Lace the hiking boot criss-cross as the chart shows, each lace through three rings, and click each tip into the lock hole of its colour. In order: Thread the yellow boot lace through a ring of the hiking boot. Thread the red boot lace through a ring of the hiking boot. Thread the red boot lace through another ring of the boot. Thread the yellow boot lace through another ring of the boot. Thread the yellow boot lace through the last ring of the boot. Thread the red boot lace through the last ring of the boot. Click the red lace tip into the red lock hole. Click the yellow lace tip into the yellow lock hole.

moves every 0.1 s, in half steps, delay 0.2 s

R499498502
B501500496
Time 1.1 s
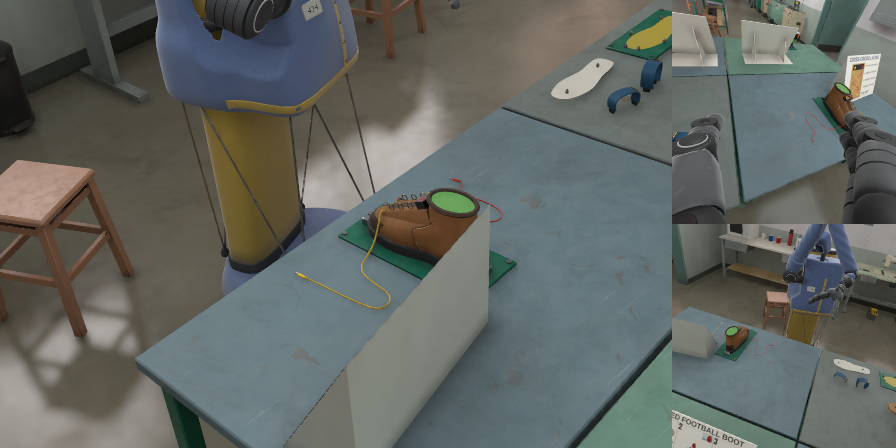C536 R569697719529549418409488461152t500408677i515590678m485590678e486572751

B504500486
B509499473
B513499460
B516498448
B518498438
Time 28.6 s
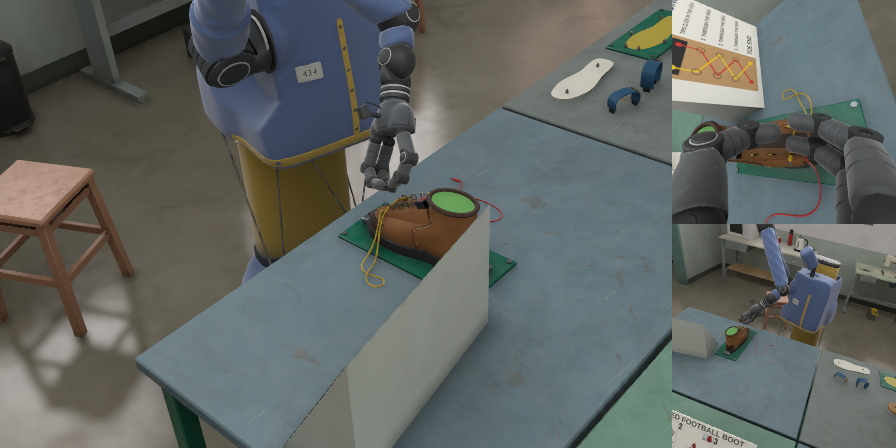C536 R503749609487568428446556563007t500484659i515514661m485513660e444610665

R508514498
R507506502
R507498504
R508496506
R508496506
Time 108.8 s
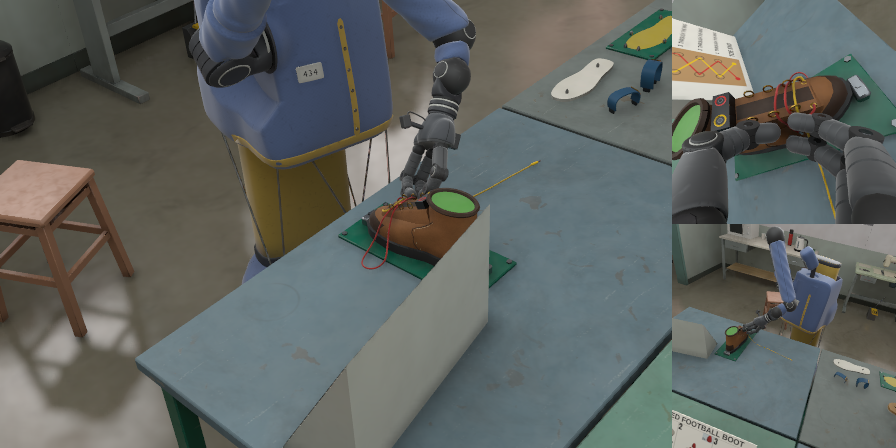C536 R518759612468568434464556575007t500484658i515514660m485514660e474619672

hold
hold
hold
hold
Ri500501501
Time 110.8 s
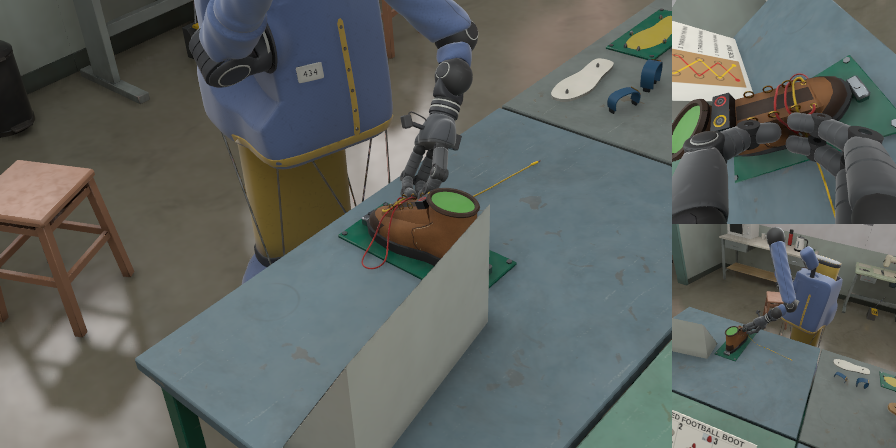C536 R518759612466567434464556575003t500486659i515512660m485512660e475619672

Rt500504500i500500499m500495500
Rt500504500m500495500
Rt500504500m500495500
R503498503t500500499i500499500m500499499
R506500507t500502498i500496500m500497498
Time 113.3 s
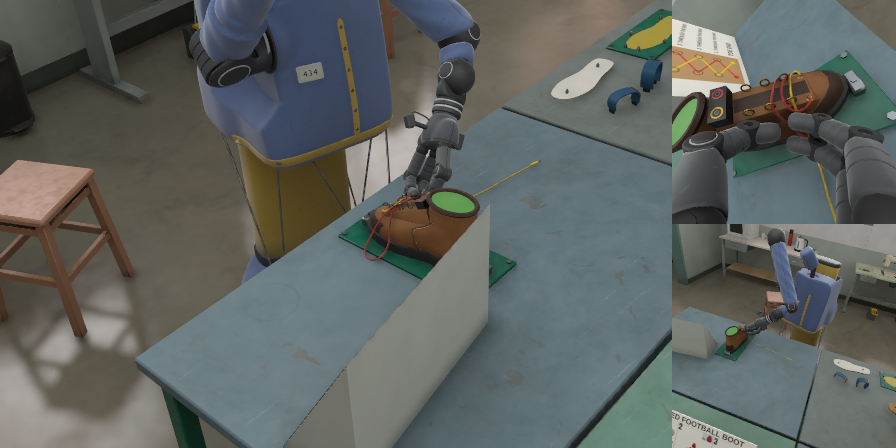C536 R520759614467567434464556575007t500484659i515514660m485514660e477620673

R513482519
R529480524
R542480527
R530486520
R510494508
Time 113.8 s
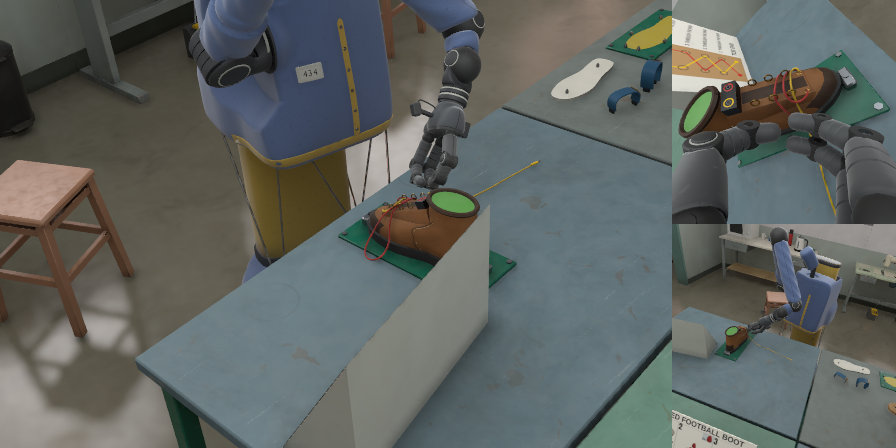C536 R526754620467567434464556575007t500484659i515514660m485514660e479618678

R500498502
hold
R498500500497500497500e505500503
R484508492478510487500e520508507
R469516481461520477500e541524506
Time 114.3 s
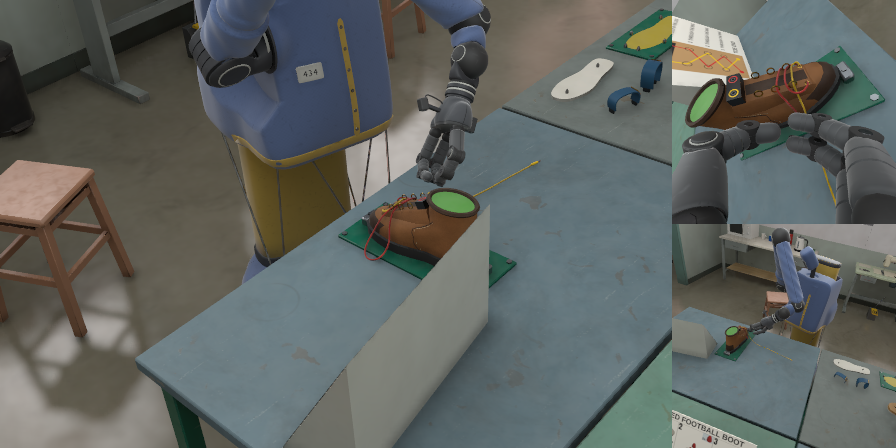C536 R527754620467567433465557574007t500484659i515514660m485514660e480618679

R469520481462518479500
R478516487473512484500
R487510489486506493500
R491506490
R493506489
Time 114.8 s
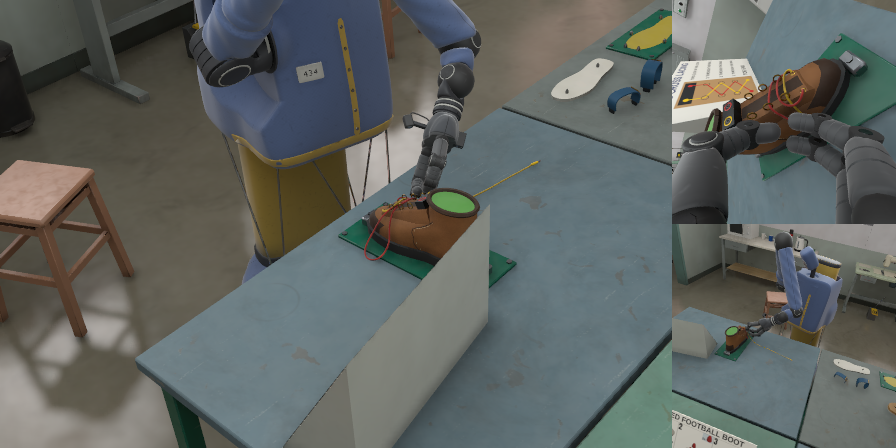C536 R520758615467553422485579560007t500484659i515514660m485514660e488623680

R493506489
R497504495
R500500500
hold
hold
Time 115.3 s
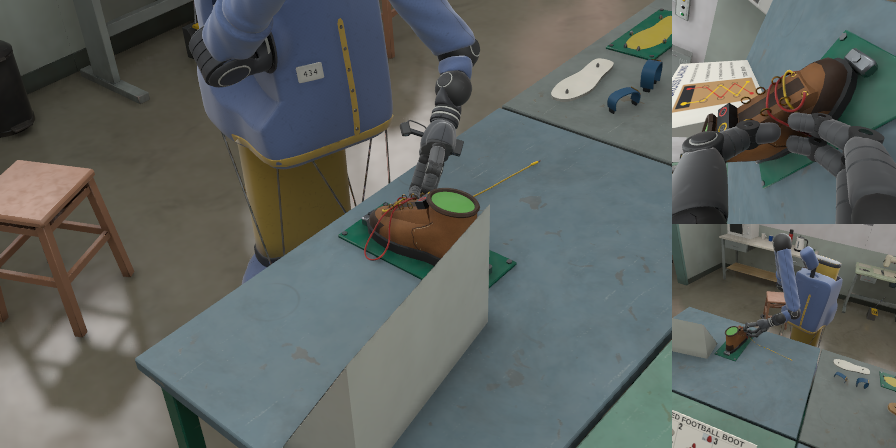C536 R519760612467553422485579560007t500484659i515514660m485514660e488624678

R500498502
R500500500500502498500
R498500499
R498500499
R500500498
R499500496
R500496502
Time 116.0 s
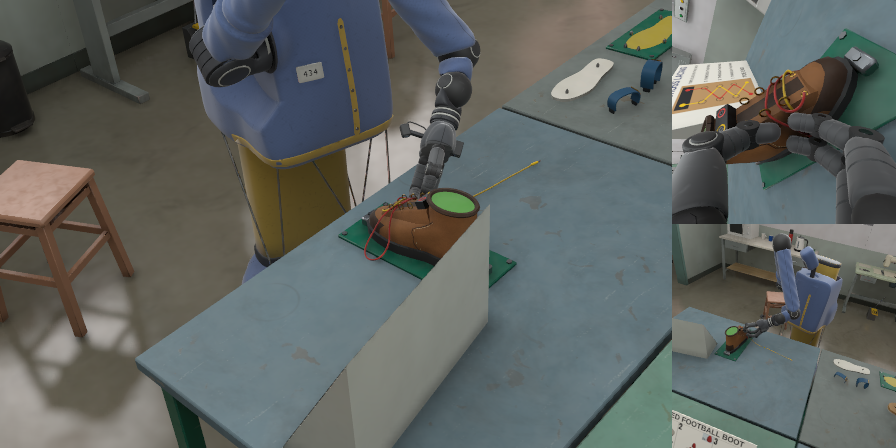C536 R519761612467553422486579560007t500485659i515514660m485514660e488625677

hold
hold
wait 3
Rt500506500i500495500m500495500
hold
Ri500495500m500495500
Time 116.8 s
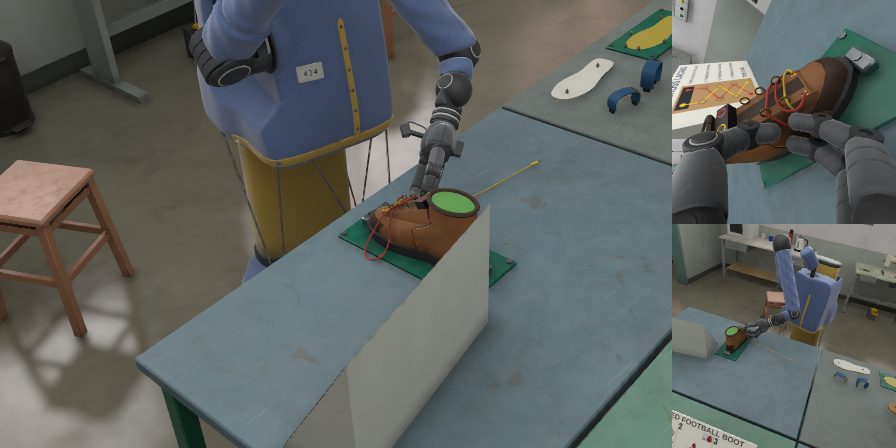C536 R519761612467553422486579560005t500486659i515514660m485513660e488625677

Rt500504500i500495500m500495500
Rt500504500i500495500m500495500
Rt500504500i500495500m500495500
Rt500504500i500495500m500496500
Ri500495500
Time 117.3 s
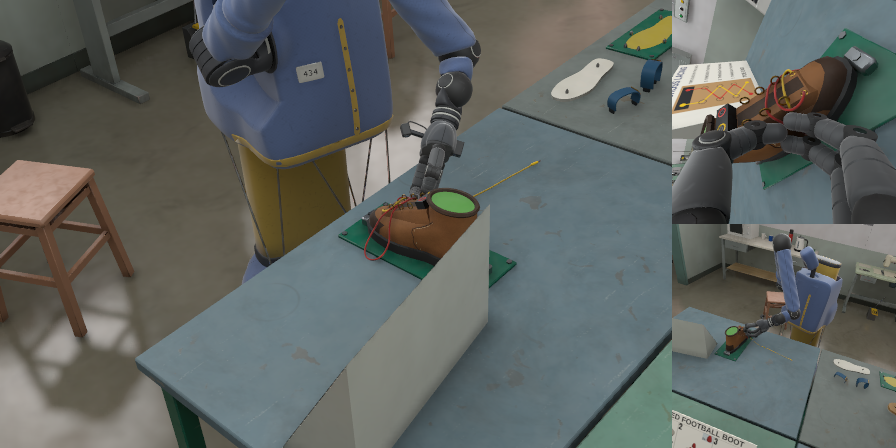C536 R519761612467553422486579560000t500493660i515507660m485506661e488625677

Rt500502498i500498499m500497498
Rt500504497i500496498m500495497
Rt500507495i500494497m500493496
Rt500508495i500494497m500492496
Rm500493496
R501494504
R502492508
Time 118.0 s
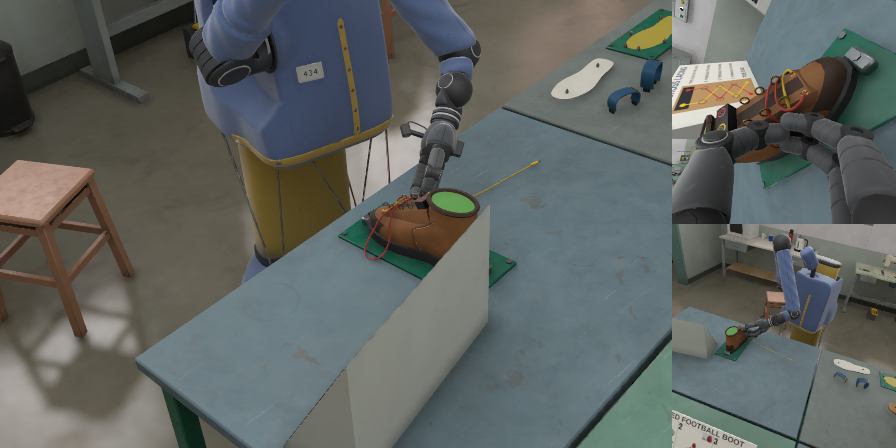C536 R519761612467553422486579560000t500495658i515504659m485505660e488625677

R503492512t500506496
R505492511t500504497i500498499m500495497
R505492511t500502498i500499500m500496498
R504494509
Rt500503498i500499500
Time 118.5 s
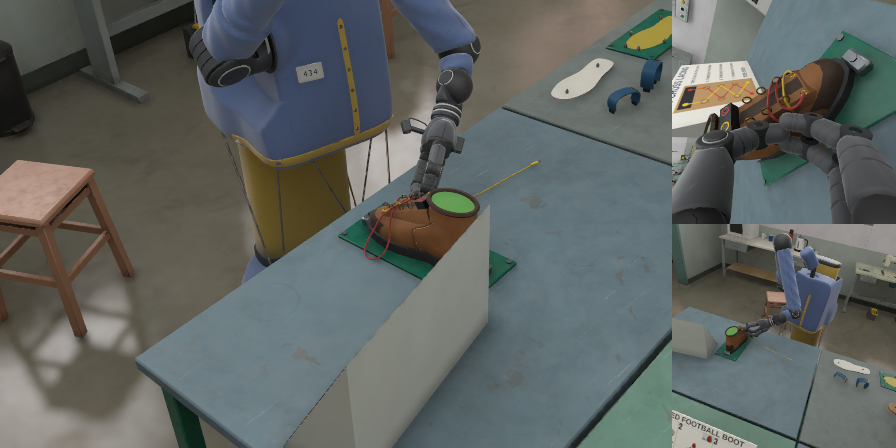C536 R520759614467553422486579560000t500494658i515504659m485505660e488624679

R501496504t500504498
Rt500505497i500498499m500495497
Rt500498500i500502501m500502500
hold
hold
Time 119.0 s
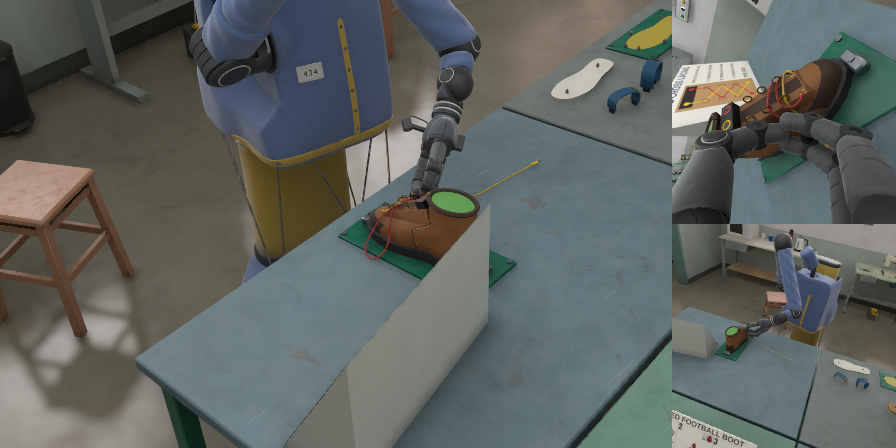C536 R520759615467553422486579560000t500494659i515504659m485505661e488624679

Rt500500499m500500499
hold
hold
hold
hold
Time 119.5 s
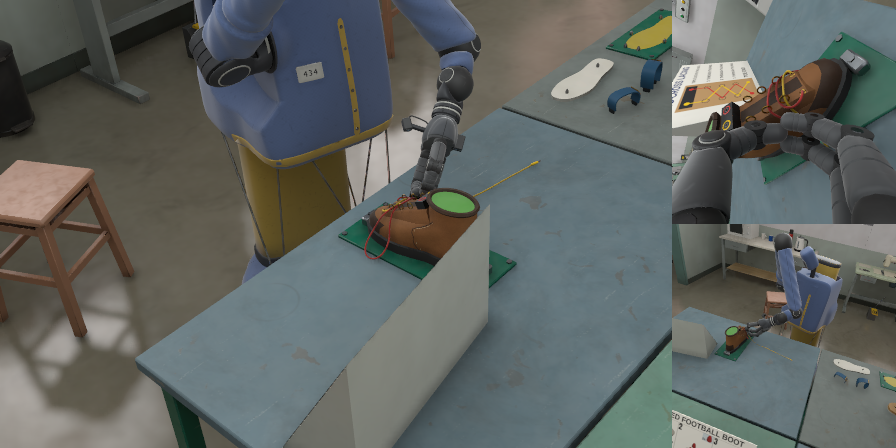C536 R520759615467553422486579560000t500492658i515506660m485506660e488624679

Rt500501500
hold
hold
hold
hold
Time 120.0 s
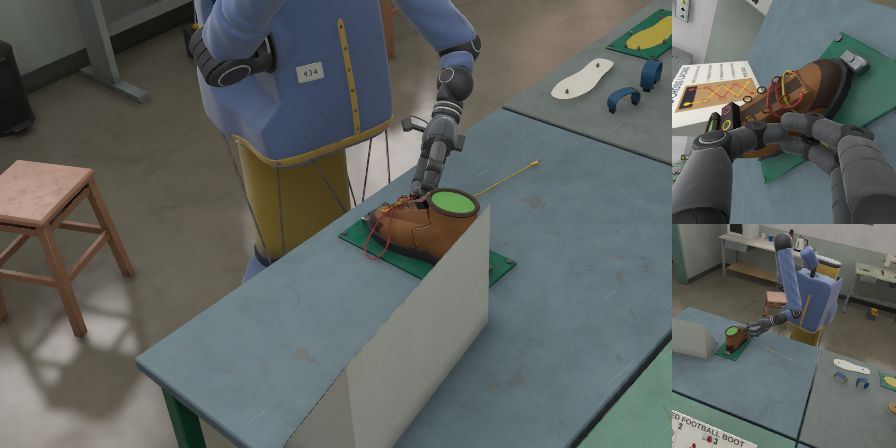C536 R520759615467553422486579560000t500493658i515506660m485506660e488624679

hold
hold
hold
hold
hold
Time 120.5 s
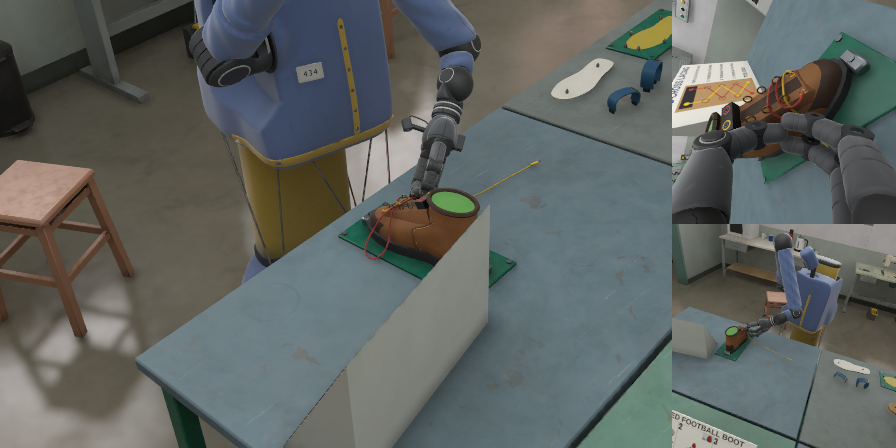C536 R520759615467553422486579560000t500493658i515506660m485506660e488624679

hold
hold
hold
hold
hold
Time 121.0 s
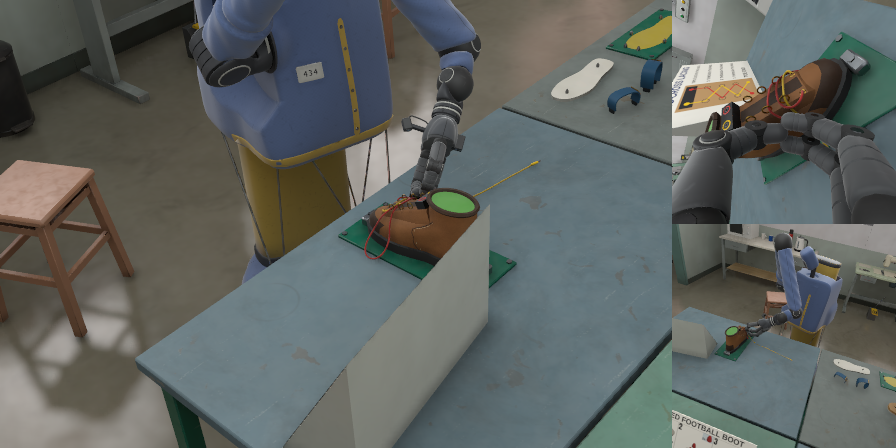C536 R520759615467553422486579560000t500493658i515506660m485506660e488624679

hold
hold
hold
R503486512500504492500
R503474520502508481500t500498500i500502500m500501500e466474502
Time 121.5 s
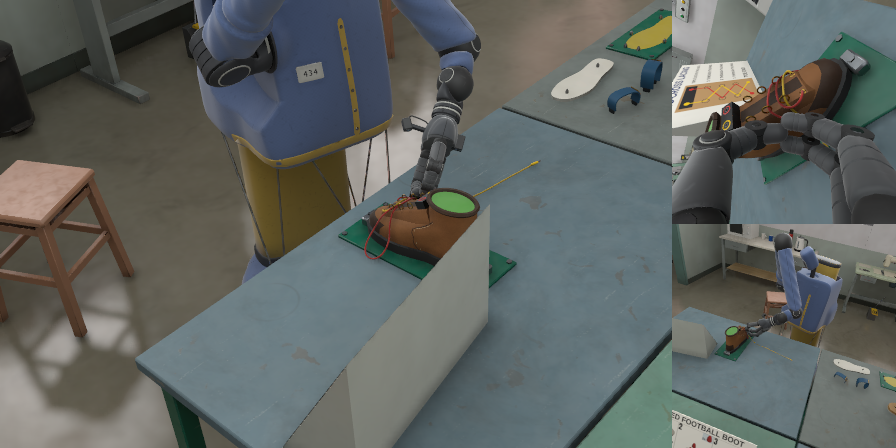C536 R520759615467553422486579560000t500493658i515506660m485506660e488624679

R493468512506514466500t500495500i500505500m500504500e426456493
R484470500510520450500t500493500i500507500m500506500e383454461
R477470491512524441500e357460438
R477472489512524441500
R479472491510524442500
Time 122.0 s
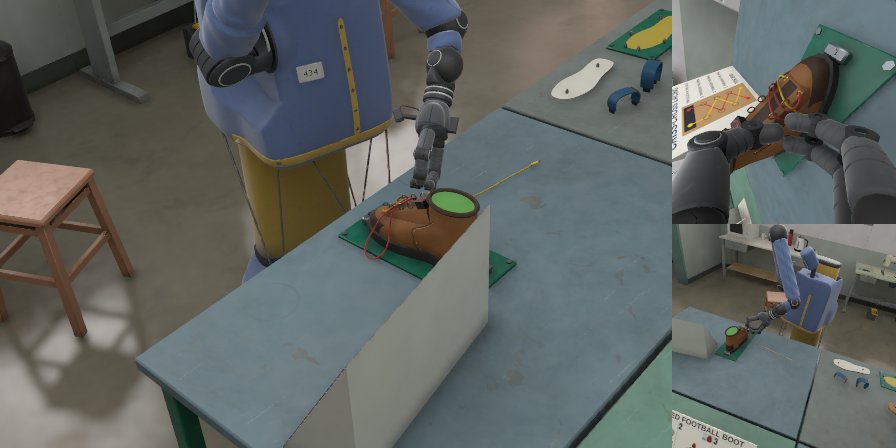C536 R518752616477568430523573564002t500487658i515512660m485511660e465613673

R480476493513524443500m500501500
R482478492515524445500e349506438
R481482490518528448500e354518441
R483484488523530449500e353532437
R485488487524530449500e348544436
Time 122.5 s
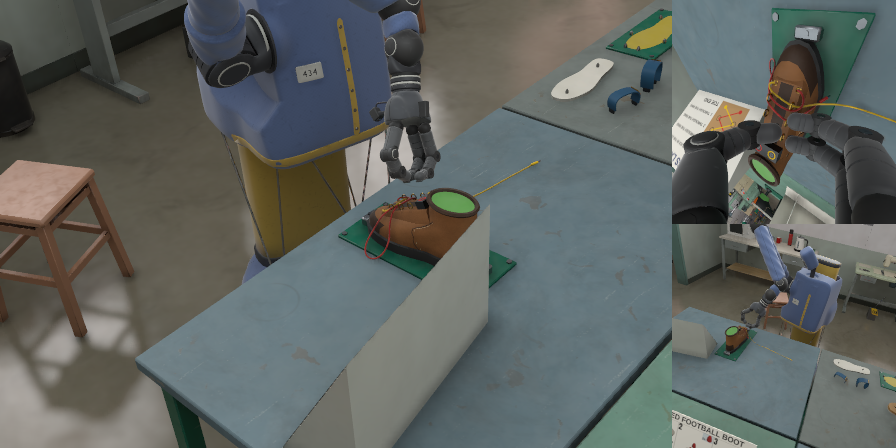C536 R513747613502582443570540560005t500486658i515513660m485513660e425612656

R485488487526530448500e349556440
R482490486527532450500e350566444
R484492483529532452500e355578447
R486498483533532451500e360590450
R487502481539534451500e362602451
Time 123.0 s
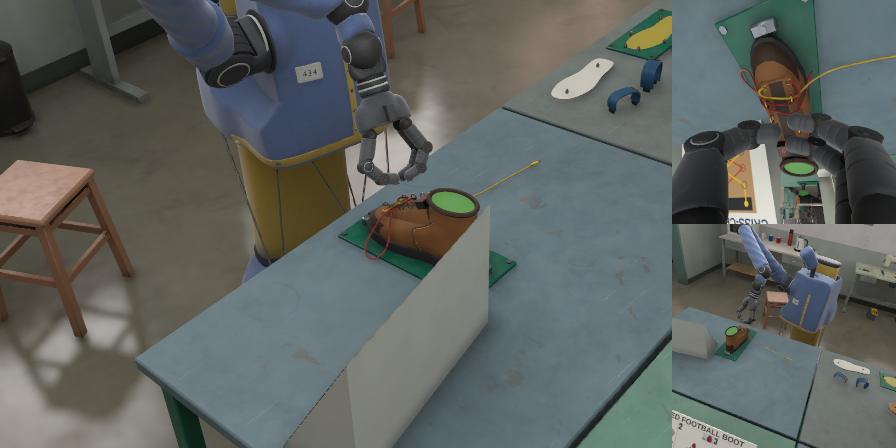C536 R509745610527588461592488537005t500486658i515513660m485513660e387627641

R488506478544536452500e367614454
R488510478544536452500e374622463
R489510480540532455500e387616474
R493504489524518473500e431574486
hold
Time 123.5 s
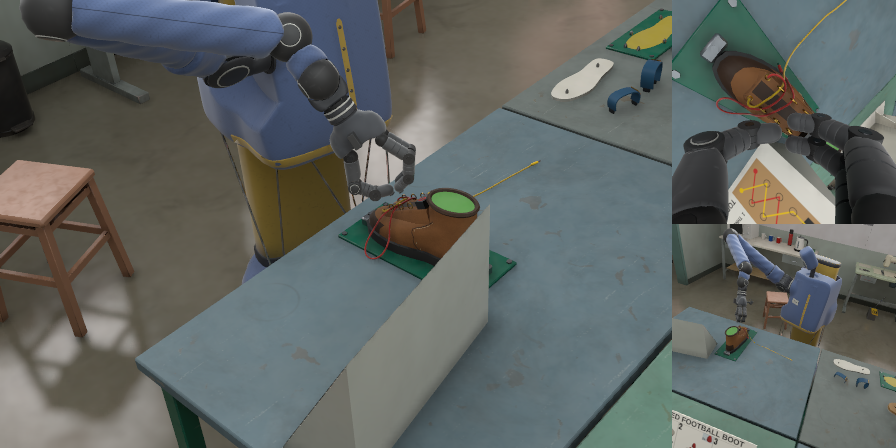C536 R507748604555581481582443492005t500486658i515513660m485513660e354654631

hold
hold
hold
R507506513e499522486
R514514525500500498500e503536477
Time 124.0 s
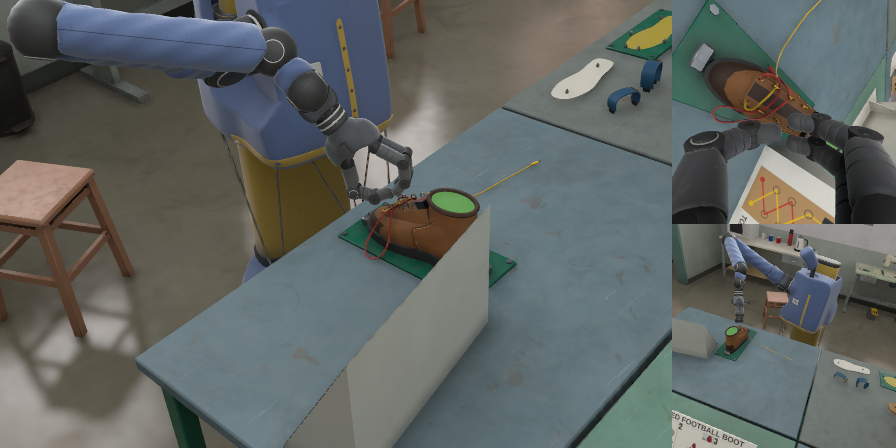C536 R506748604557580482579440488005t500486658i515513660m485513660e351657630

R517518529e505528480
R517514527
R516512523
R514510517
R511512510
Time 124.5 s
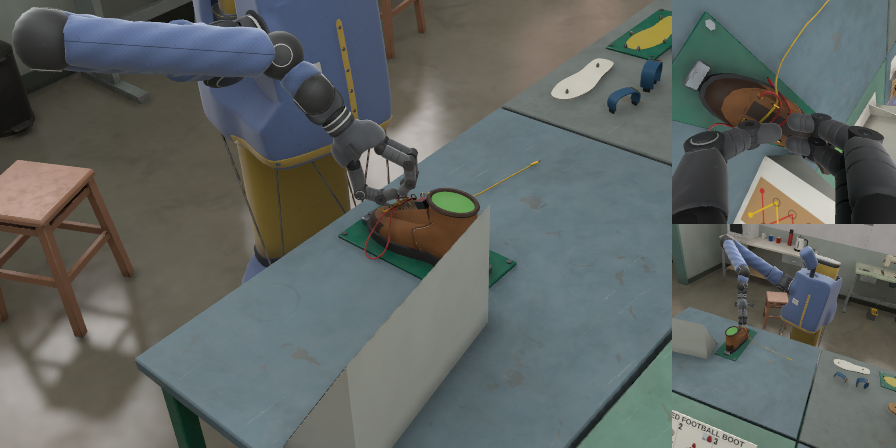C536 R510752610558579482579440488005t500486658i515513660m485513660e355661626

R509510504
R506504501
hold
hold
hold
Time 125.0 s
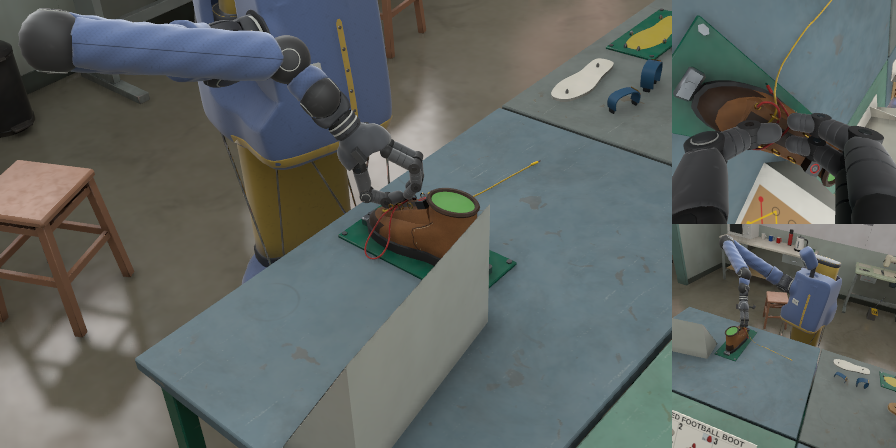C536 R512755610558579482579440488005t500486658i515513660m485513660e357661625

hold
hold
hold
hold
hold
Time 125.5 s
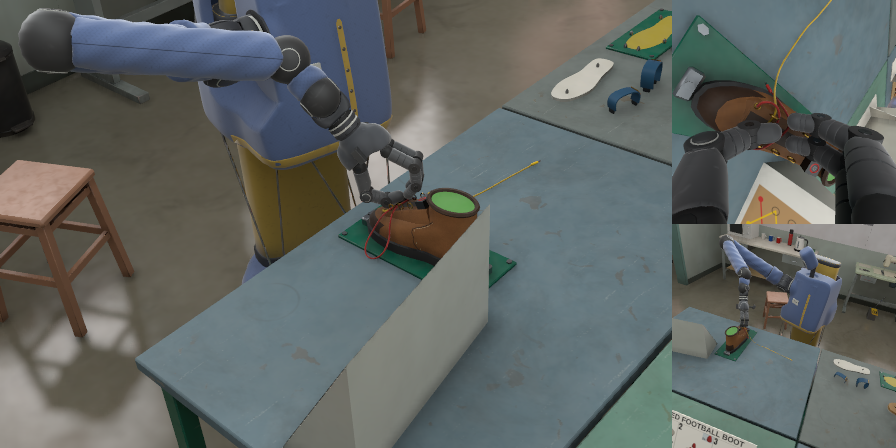C536 R512755610558579482579440489005t500486658i515513660m485513660e357661625

R502500501
R504502501
R504502501
R504502501
hold
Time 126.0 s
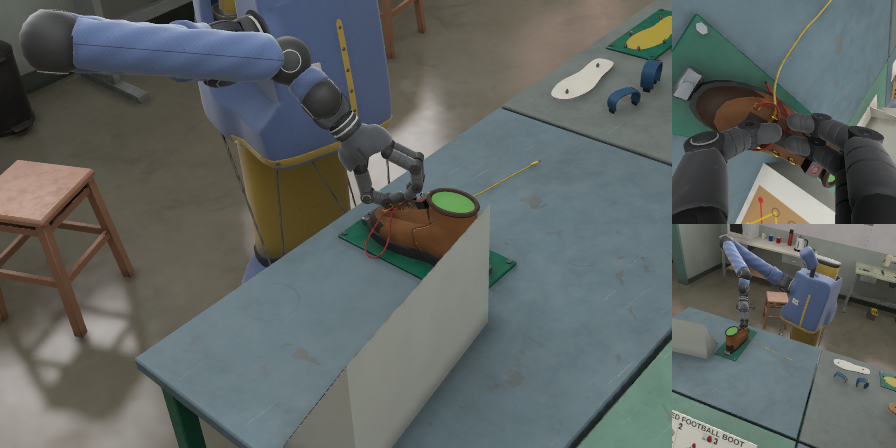C536 R513755610558579482579440489005t500486658i515513660m485513660e358662624

Rt500500501
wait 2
Rt500504501i500495500m500495500
hold
Rt500504500m500495500
R502498501t500504500i500495500m500495500
Ri500495500m500495500
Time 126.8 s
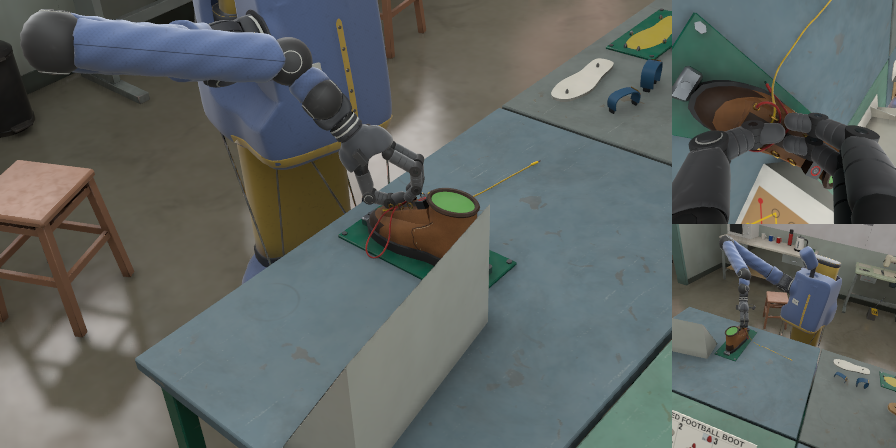C536 R513756610558580482579440488000t500491658i515509660m485508660e358662624

Rt500503500i500495500m500495500
Rt500501500i500499500m500499499
Rt500502498i500498498m500497498
Rt500505497i500496497m500495497
Rt500507495i500494496m500494496
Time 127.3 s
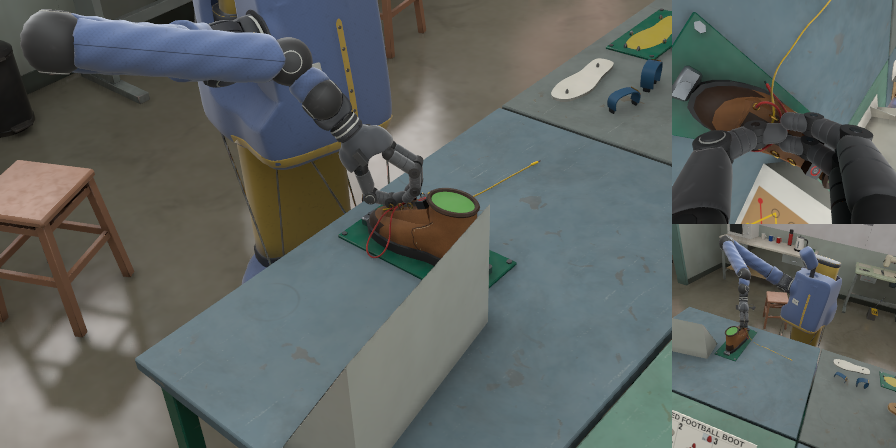C536 R513756610558579482579440488000t500492659i515506660m485505660e358662624

R500496502t500507496
R497494505
R495490505
R495490505
R497490503
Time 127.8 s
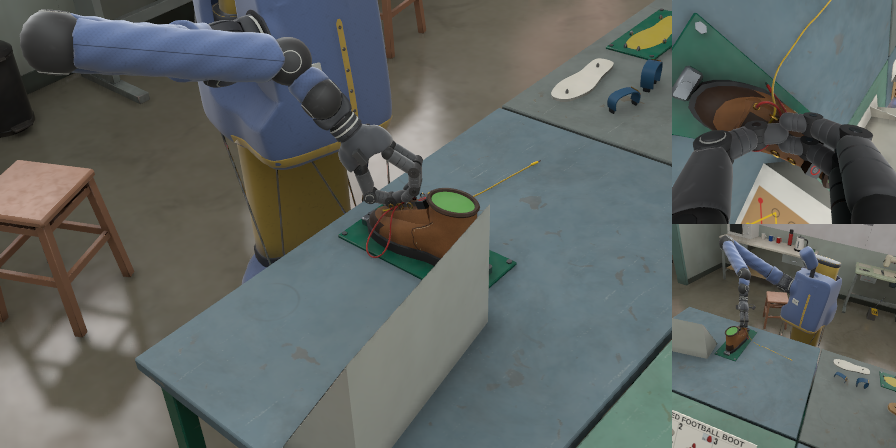C536 R512755610558579482579440489000t500493658i515504659m485504660e357662624

R497490503
R497492503
hold
hold
R501496504
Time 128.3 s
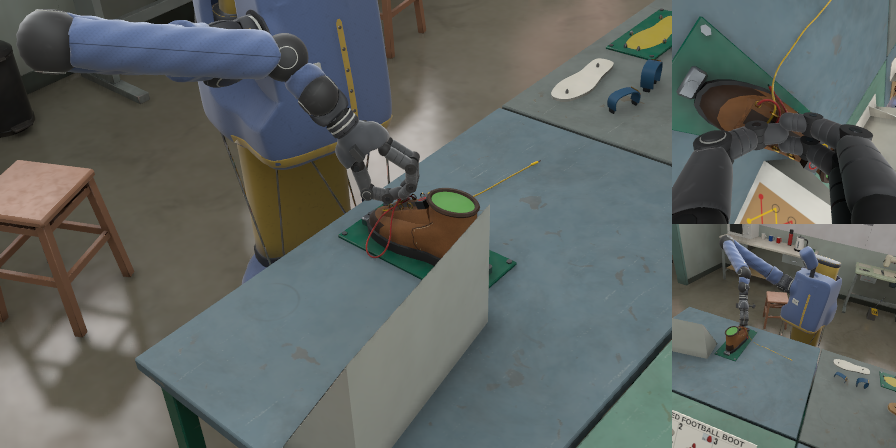C536 R511753610558579482579440489000t500493658i515504659m485504660e356662625

hold
hold
R500498502
R496498501
R492496500e483504504
R489494499
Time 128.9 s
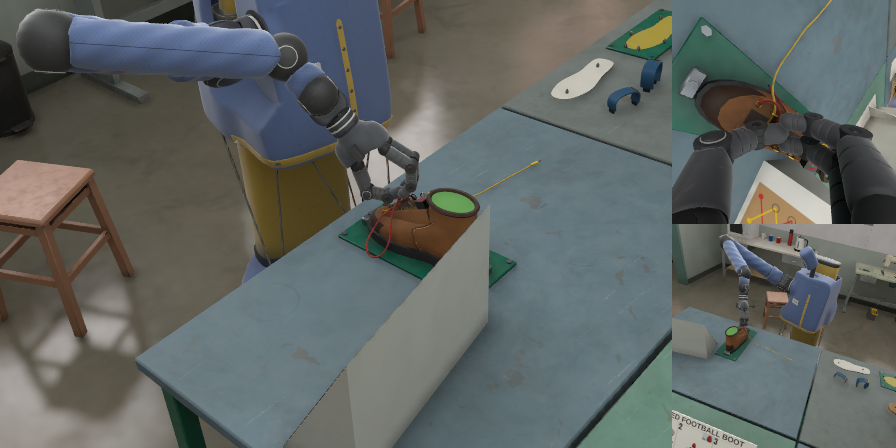C536 R511753610558579482579440489000t500493658i515504659m485504660e356662625

R491492498498498500500
R491494498
R491494498500500500500
R489496499
R491496498
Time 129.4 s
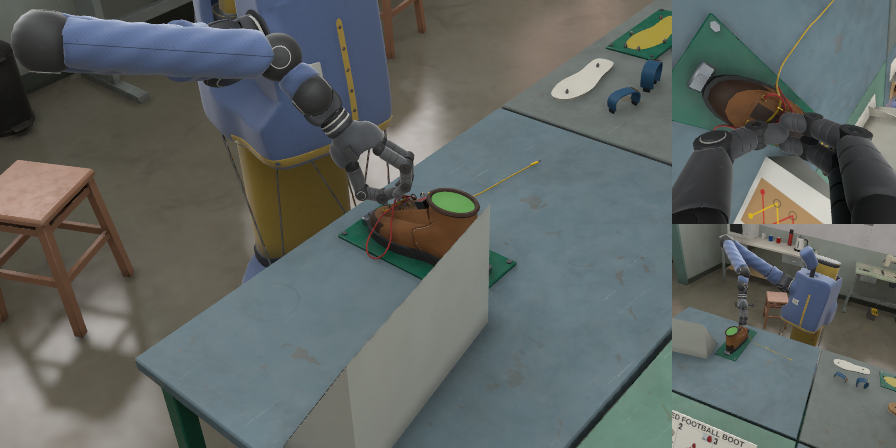C536 R508752609558579482579440489000t500493658i515504659m485504660e352662626

R491496498
R491496496
R491498496
R491498496
R491498496
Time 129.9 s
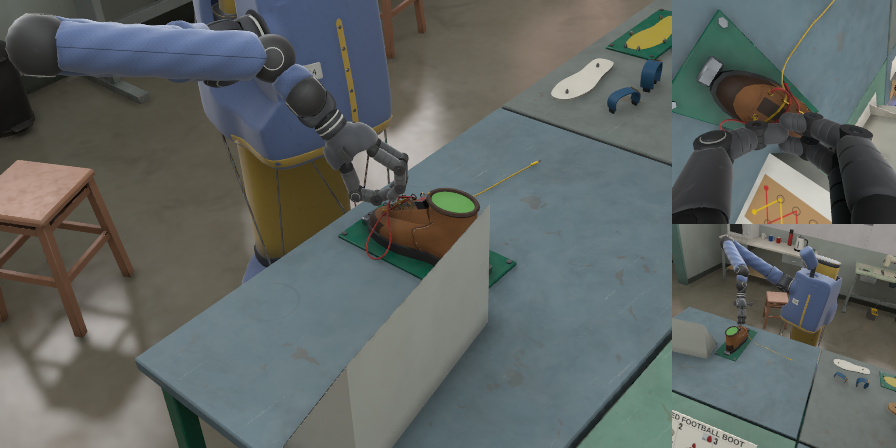C536 R505752608558579482579440489000t500493658i515504659m485504660e349664627

R493498496
R493498498e489504505
R491498496
R491498496
R491498496
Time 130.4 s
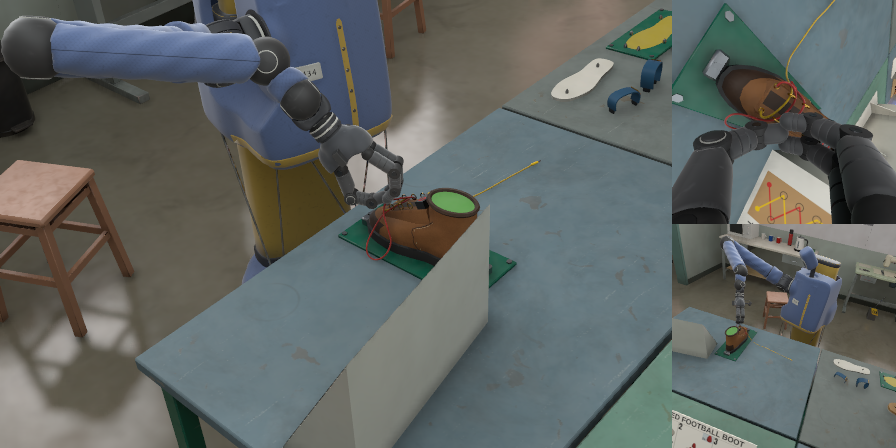C536 R503752606558579482579440489000t500493658i515504659m485504660e347665628

R491498496
R491498496e485522498
R493498498e486524495
hold
hold
